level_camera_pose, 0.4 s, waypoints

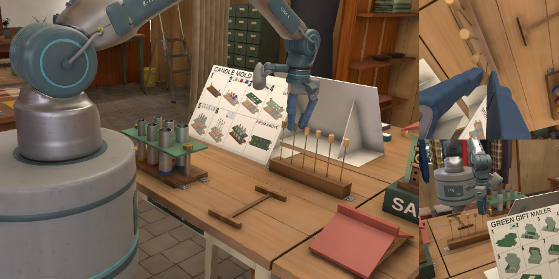R 260 360 1164, -1 100 0, -100 -1 -6, 14. Base. Camera 522, 1 33 94, 100 -3 0
R565590541499600500400499494014 B500500500

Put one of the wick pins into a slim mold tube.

R564578541499600500400499494012
